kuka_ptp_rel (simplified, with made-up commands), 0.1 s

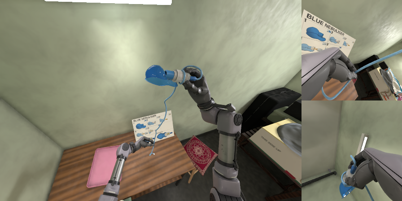R joints 46 6 95 121 -44 23, 579 -88 865, -37 77 52, 84 5 53, 26, tips 14 25 125, 22 65 125, 5 68 126, -12 43 56, -28 40 51. L joints 23 -3 69 64 -55 19, 617 32 300, -2 -98 -20, -97 -3 23, 0, tips 15 -37 126, 21 -53 126, 5 -51 127, -12 -43 56, -28 -40 51. Torso joints 704. Base. Head 6 40. Camera 245 9 1028, 77 8 -64, 10 -99 0

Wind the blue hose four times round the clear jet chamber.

R: PTP_REL {A1 -0.57, A2 2.96, A3 0.81, A4 2.53, A5 -2.58, A6 5.81}
R: GRIP(11.7)
L: PTP_REL {A1 -0.95, A2 0.20, A3 2.07, A4 -1.99, A5 -0.20, A6 1.06}
L: GRIP(0.0)
